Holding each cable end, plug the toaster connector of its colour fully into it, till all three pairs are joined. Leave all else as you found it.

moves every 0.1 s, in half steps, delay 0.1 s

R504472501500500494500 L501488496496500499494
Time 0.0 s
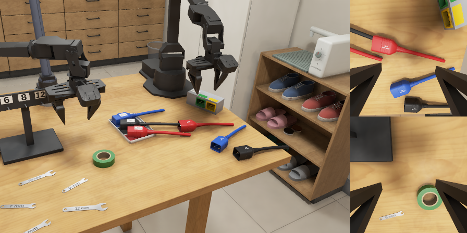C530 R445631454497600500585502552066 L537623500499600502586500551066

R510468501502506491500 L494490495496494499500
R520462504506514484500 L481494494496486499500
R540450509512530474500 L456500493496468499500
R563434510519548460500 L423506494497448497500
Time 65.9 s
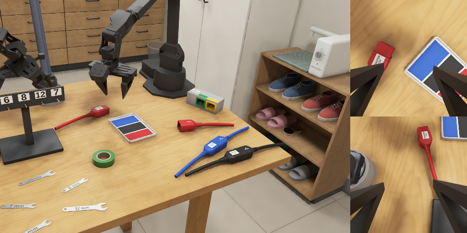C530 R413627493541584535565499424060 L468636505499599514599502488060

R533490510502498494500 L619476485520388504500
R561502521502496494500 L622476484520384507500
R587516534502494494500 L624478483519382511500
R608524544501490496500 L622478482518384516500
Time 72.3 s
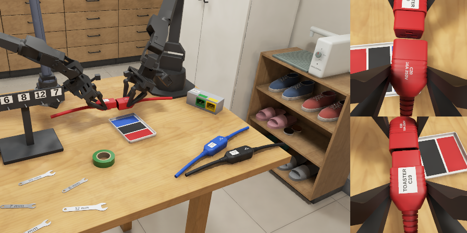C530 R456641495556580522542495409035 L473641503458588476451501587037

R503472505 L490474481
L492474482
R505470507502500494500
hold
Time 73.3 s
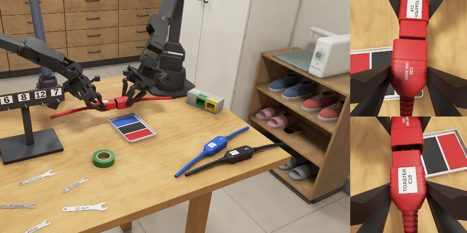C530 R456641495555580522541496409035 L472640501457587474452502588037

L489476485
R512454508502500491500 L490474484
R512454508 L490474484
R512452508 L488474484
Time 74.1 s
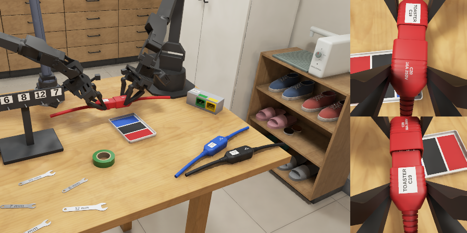C530 R456640495555581522541496409035 L471639501458587474452503588037

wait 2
R511456515504498490500 L482480487495502503500
R513454519 L471480488493504505500
R513452525505496488500 L462480486
R513448530 L453476483493506505500
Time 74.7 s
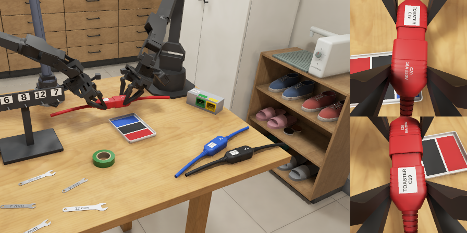C530 R456640495555581521541496409035 L470639501457587474452503588037

R517444536506496484500 L446472482492508506500
R519438543507496482500 L441468483489510506500
R520434550507494480500 L435466483488510508500
R522432554 L431462485486512509500
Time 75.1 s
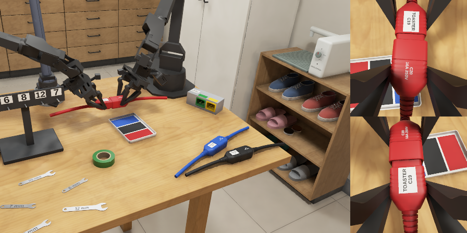C530 R456640495554581522542496409035 L468639500457587475453502588037

R522430557504488477500 L429462484483518507500
R522430557503484476500 L430462486482522506500
R522430557503484476500 L430460486481522507500
R523430559 L431460488485518508500
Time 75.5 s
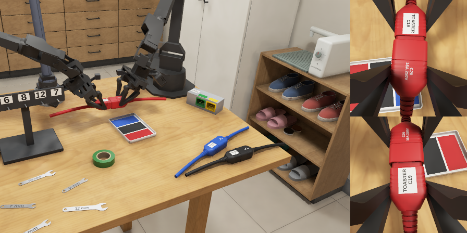C530 R456640495554581521545494411035 L468639500457587475455504589037

R523430559514502481500 L431460488491506511500
R523430559522512484500 L430460489497494516500
R521430561522512484500 L430460489497492516500
R523430559516504482500 L431460491494500513500
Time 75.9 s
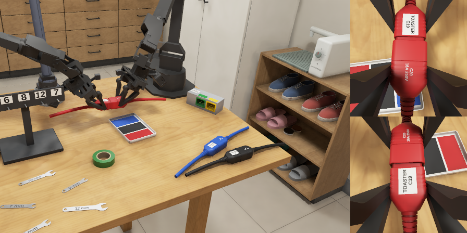C530 R455641495554581521541496409035 L467639499458587475452502588037

R524430558506490478500 L433460489484516510500
R524428558498478475500 L434460488479528506500
R524428558497476473500 L432460486476530506500
R524428558503484476500 L434460488482520508500
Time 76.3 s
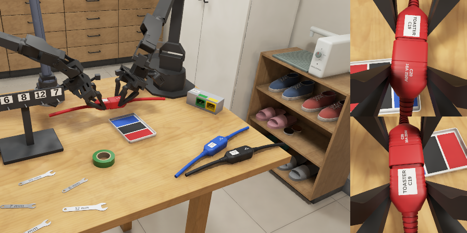C530 R455641495554582521543495410035 L467639499458587475454503589037

R524428555513498479500 L435458486489504512500
R524430558520510483500 L435458489497492516500
R524430558520512483500 L434458488497492516500
R524430555516506482500
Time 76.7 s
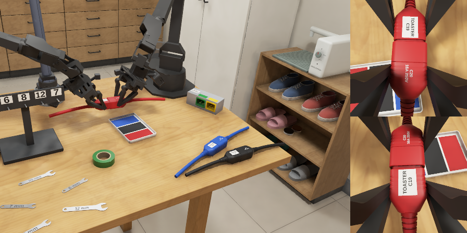C530 R455641495554581522542497409035 L466639499457587475452501588037

R525428554507490477500 L438458486485514508500
R526428552498478475500 L438458486479526506500
R525428554497478473500 L437458485478528504500
L438458486481520507500
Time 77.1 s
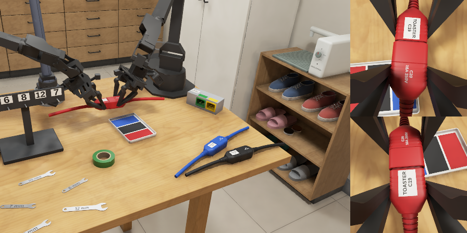C530 R455641496554581522543495410035 L466639499457587475454503589037

R525430554511498481500 L438460486489504512500
R524430555519508482500 L438460486495494514500
R524430555520510483500 L438460486497492516500
L438460486
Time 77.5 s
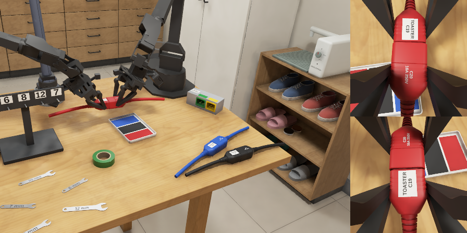C530 R455640495554581522542496409035 L465639499457587475452502588037

R525430554508494478500 L440460487486510509500
R525430554503486476500 L440460487482518508500
R525430554501484474500 L440460487481520507500
R525430554503486476500
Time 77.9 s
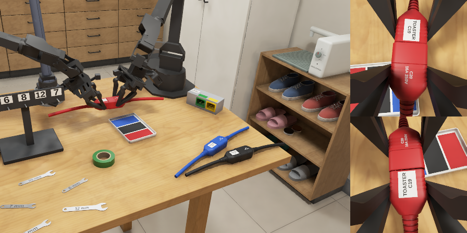C530 R455640496554581522542496409035 L465639499457587475453502588037

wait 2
R519438543506494481500 L452468488489510506500
R513446530505496486500 L464476490492506506500
R510456516504498490500 L481480491493502505500
R507464504504500493500 L498486493496500502500
R507468495502502494500 L508488494496498502500
R507470492 L512490495497496500500
R508468497 L505488494496498502500
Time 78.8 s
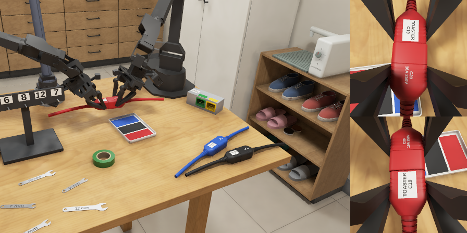C530 R455640496554581522543496410035 L465639499457587475454503589037

R509464502504500493500 L498486493496500502500
L497484495
R510464504
L497484492
hold
R509464502502500491525
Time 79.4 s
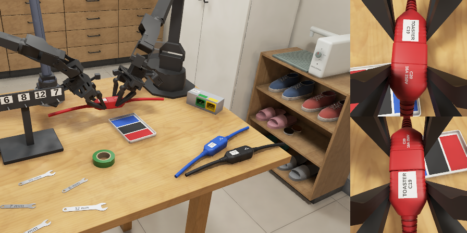C530 R455641496554581522543496410035 L465639499457587476454502589037

hold
hold
R509464502
R509464502501500493500
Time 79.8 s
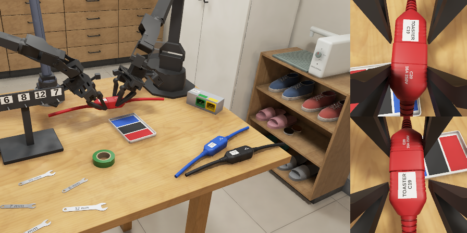C530 R455640496554581522543496410057 L465639499457587476454503589037

hold
R509462502
R507452501
R506440502 L497484492
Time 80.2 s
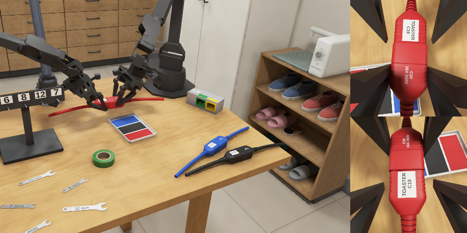C530 R455641496554582522543496410060 L465639499457587476454503589037

R497416503 L498482493
R489390506 L504480495
R467380516 L516476503
R439394527 L535470512
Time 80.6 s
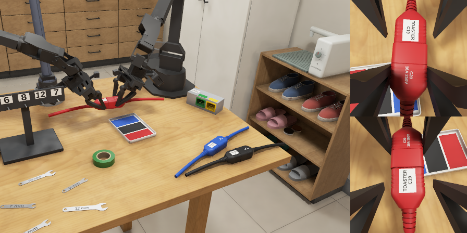C530 R454636495553582521543496410060 L465639499457587476455502589037

R406422535502494491500 L563464523
R383442534502488494500 L585460524495500503500
R373454514503480497500 L610462514496504502500
R372460492503474500500 L629468495497506500500
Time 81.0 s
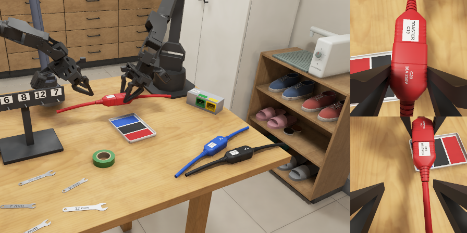C530 R439628499552582523546496411060 L475636503457587476456503590037

R379464472504470501500 L650476477497510500500
R390466462504470501500 L663478459496512499500
R414470462504478501500 L665488447497512497500
R440474472504484501500 L658500447497512497500
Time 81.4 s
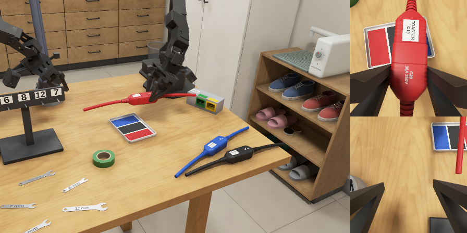C530 R420627496545584532561497421060 L498634501456587479462503593037

R465476485 L634524455498512499500
L609546463498510499500
L579568473
L555578479497504497500
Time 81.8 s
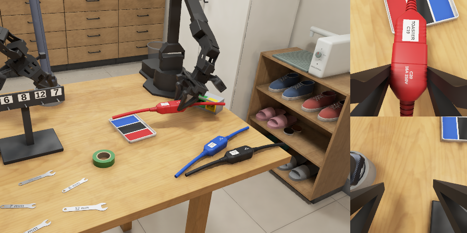C530 R413627493541584535565500424060 L518640495455588483468502595037

L536570483
L525556487
L514536491
L510524495
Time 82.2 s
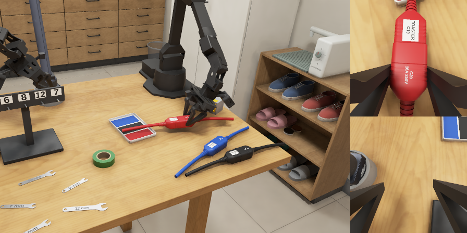C530 R413627493541584535565500424060 L524651494456588483470503595037

hold
hold
L504500498
hold
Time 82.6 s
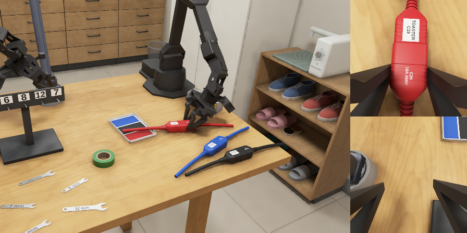C530 R413627493541584535565500424060 L524654493456588483470503595037

L504500498498500499519
hold
hold
hold
L504494498
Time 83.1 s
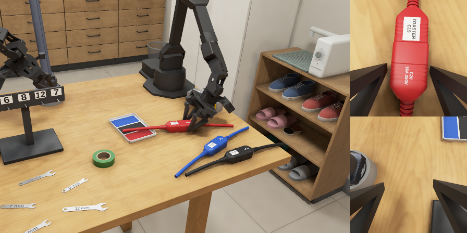C530 R413627493541584535565500424060 L524654493456588483470503595056

L504486498
L504474498
L505450497
L507422492
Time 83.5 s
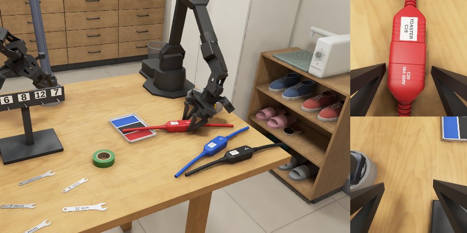C530 R413627493541584535565500424060 L524653495455588485470501596056

L509394489
L509382489
L509378489
L509384489
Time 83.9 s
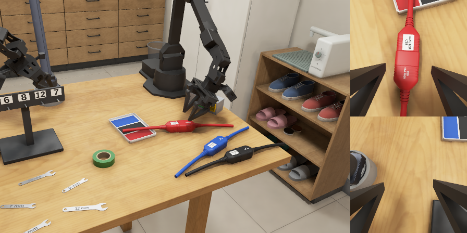C530 R413627493541584535565500424060 L524639494455588485470501595056

L508404491
L508426491
L507450492
hold
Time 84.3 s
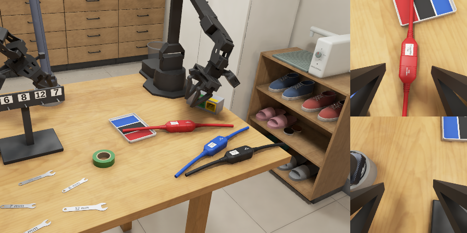C530 R413627493541584535565500424060 L524629494455588485471501596056

hold
hold
hold
hold
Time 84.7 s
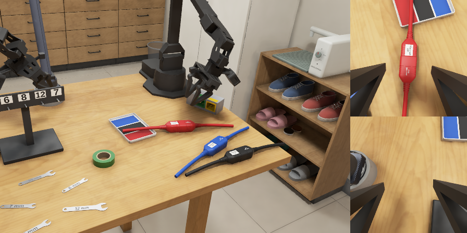C530 R413627493541584535565500424060 L524629494455588486471501596056

hold
hold
hold
hold
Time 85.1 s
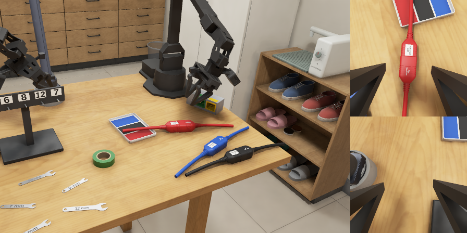C530 R413627493541584535565500424060 L524629494455588485471501596056

hold
hold
hold
hold
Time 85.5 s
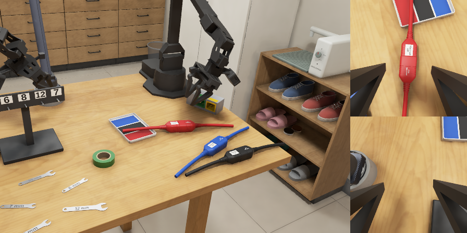C530 R413627493541584535565500424060 L524629494455588485471501596056

done
